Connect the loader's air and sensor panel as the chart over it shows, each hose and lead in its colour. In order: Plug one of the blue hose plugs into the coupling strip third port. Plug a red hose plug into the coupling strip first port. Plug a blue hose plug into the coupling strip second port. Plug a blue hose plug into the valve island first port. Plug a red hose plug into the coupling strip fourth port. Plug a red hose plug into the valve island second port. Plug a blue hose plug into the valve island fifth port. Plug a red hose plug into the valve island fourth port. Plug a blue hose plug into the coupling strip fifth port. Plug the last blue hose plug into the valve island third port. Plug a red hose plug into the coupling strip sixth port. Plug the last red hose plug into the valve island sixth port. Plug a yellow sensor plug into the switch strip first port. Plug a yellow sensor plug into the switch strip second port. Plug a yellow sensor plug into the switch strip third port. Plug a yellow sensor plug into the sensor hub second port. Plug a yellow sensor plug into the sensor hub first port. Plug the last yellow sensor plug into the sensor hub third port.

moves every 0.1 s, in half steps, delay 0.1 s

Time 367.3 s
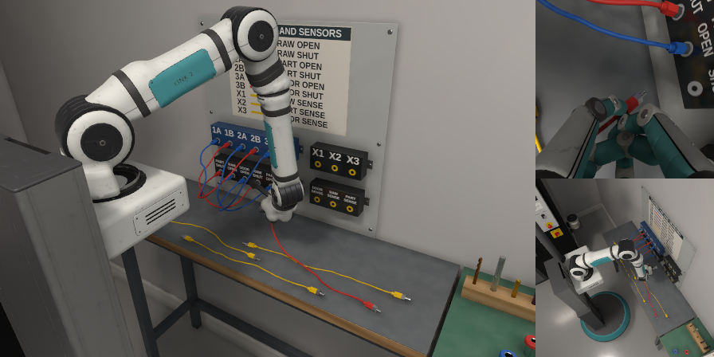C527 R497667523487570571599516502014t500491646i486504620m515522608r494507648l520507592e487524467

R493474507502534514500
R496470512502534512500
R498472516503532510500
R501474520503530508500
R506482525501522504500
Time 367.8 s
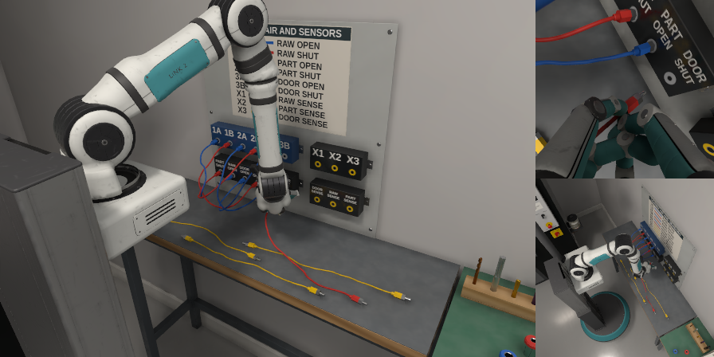C527 R497660527502568573591529472014t500491646i486504620m515522608r494507648l520507592e481517470

R514488528502512502500
R513496524502506502500
R510500514
R505498505
hold
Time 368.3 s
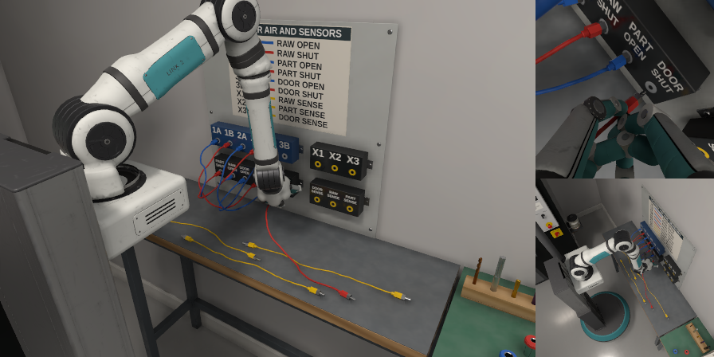C527 R500659533507567574588531464014t500491646i486504620m515522608r494507648l520507592e479517472

R498498498
hold
R500498500
R504500503503496496500
R506500503505492495500
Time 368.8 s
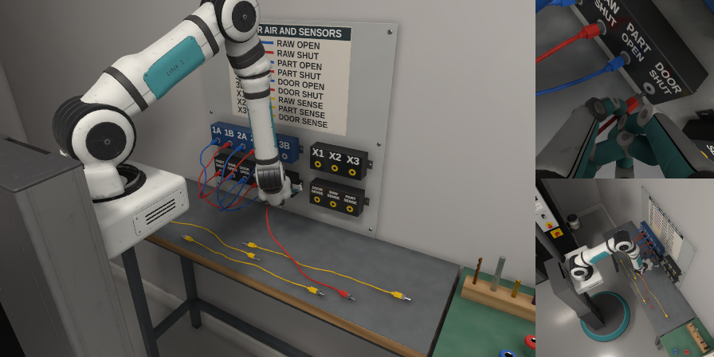C527 R500659534506567574589530465014t500491646i486504620m515522608r494507648l520507592e479518472

R506500503505494497500
R506498503
R504498503
R502498502
R502498502
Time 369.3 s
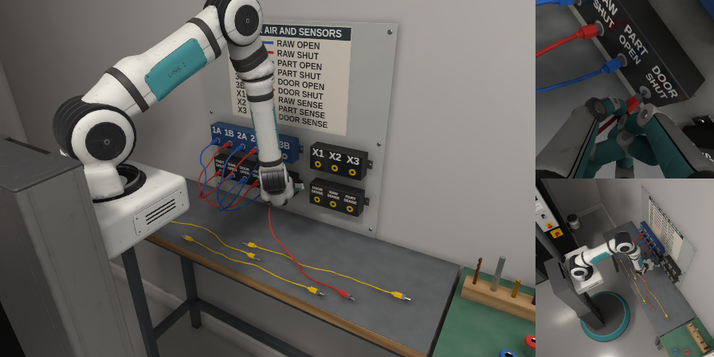C527 R502659535505565576590530468014t500491646i486504620m515522608r494507648l520507592e480519472

R502498502
hold
hold
hold
R507498507
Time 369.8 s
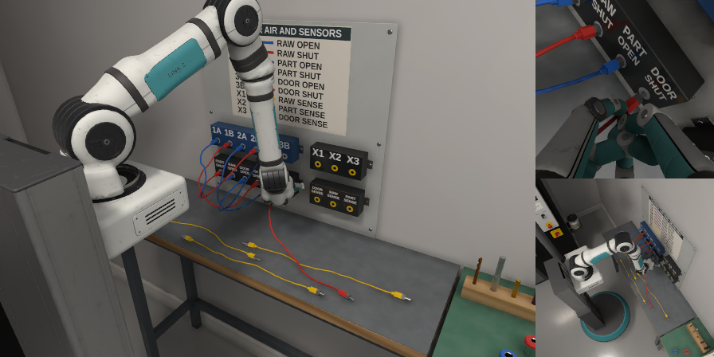C527 R502659536505565576590530468014t500491646i486504620m515522608r494507648l520507592e480519472

R514498516
R517496521
R515498522
R515496520502500500500t500510494r506498496
R515496518t500516490r509500496
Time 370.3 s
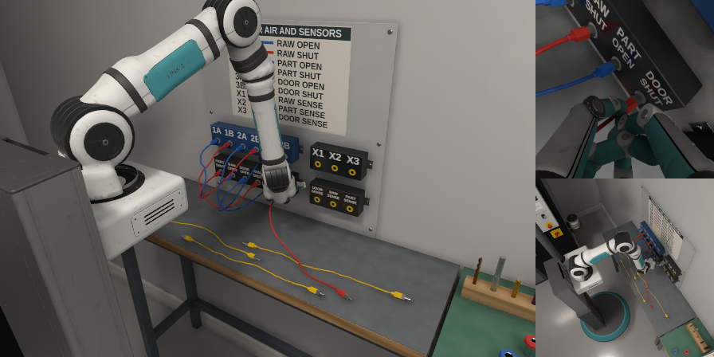C527 R504659538504566575590530469015t500491646i486504620m515522608r492506647l520507592e480520473

Rt500519487r511500495
Rt500520486r514496492
R507498505t500519487r516492490
R505498497t500518488r515493492
R505498497
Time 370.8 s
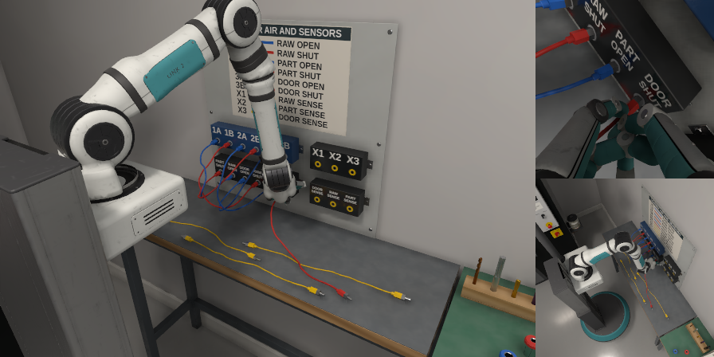C527 R503659538504565575590531469014t500494645i486504620m515522608r495511647l520507592e480520473

R504496499
hold
hold
Rt500484504r493499499
Rt500486503r489500500
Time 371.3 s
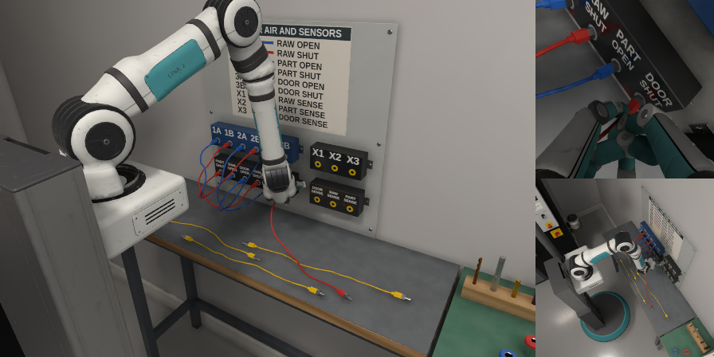C527 R504659538504565576590530468018t500489646i486504620m515522608r493510646l520507592e480520473

Rt500486503r487500500
Rt500488501r495502500
R498498498t500501498r504501500
Rt500508496r507500500
Rt500510495r506499500
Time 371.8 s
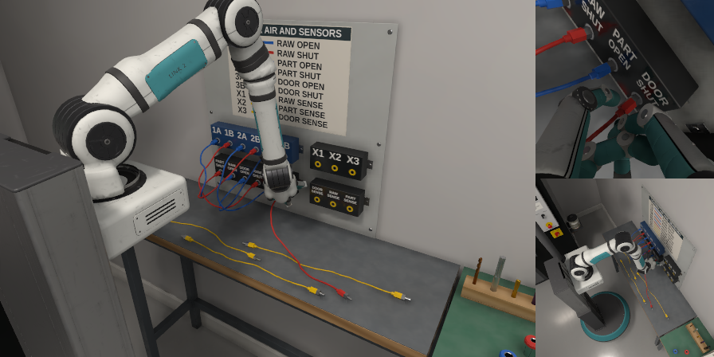C527 R504659538505565576590530469025t500482646i486504620m515522608r488512647l520507592e480520473

Rt500506497r503499500
hold
Rr501500500
hold
Rt500500501
Rt500499501
R501492492t500499502
R502484484t500499501
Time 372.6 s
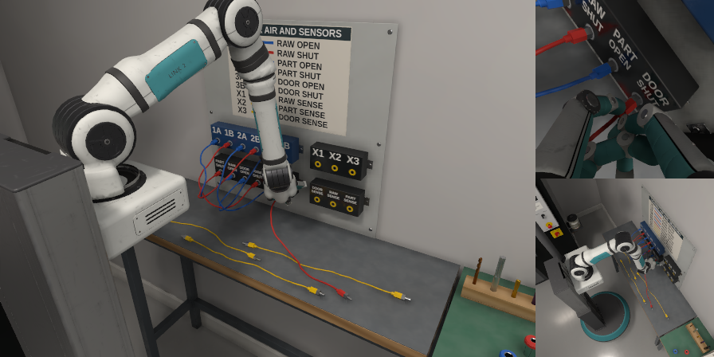C527 R504658538505565576590530469020t500487644i486504620m515522608r492511647l520507592e480519472

R504474472498504498500t500499501
R507470463499512496500
R510472457499520494500
R513478455497526492500
R517484454493532491500
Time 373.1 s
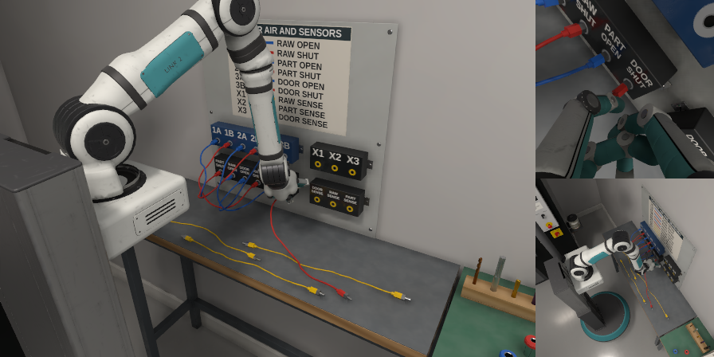C527 R507652529515566574587526458021t500486645i486504620m515522608r492511647l520507592e478511468

R517486454493534491500
R515486454493534491500
R517488454491534491500
R517492456491536491500
R515496456491536491500
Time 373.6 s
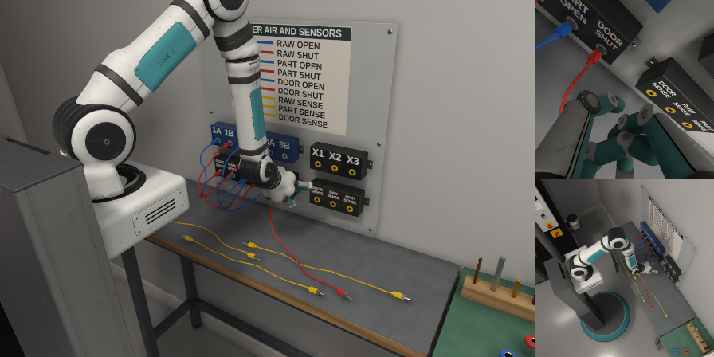C527 R512649516543568560571516431021t500486645i486504620m515522608r492511647l520507592e472505468

R515502456491536493500
R515508456491536495500
R515512456491536495500
R515514456491536495500
R515514456490536497500
